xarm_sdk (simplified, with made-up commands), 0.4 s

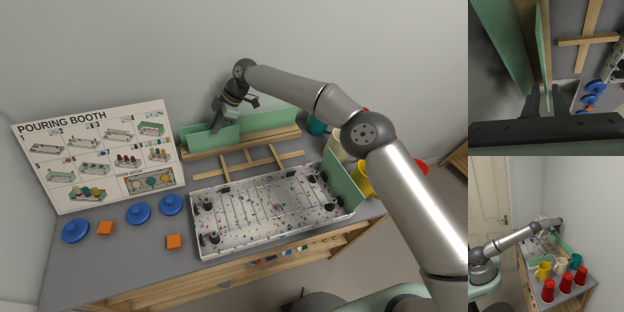R 722 311 133, 0 50 -87, -100 1 0, 19. Base. Camera 162 392 682, 60 -16 -78, -28 -96 -1
arm.set_servo_cartesian([721.7, 310.5, 132.6, 179.8, 29.9, -90.5])
arm.set_gripper_position(149)
base.move(0.0, 0.0, 0.0)

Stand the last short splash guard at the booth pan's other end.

arm.set_servo_cartesian([721.2, 314.3, 117.0, 179.8, 29.8, -90.5])
base.move(-0.2, 0.0, 0.0)
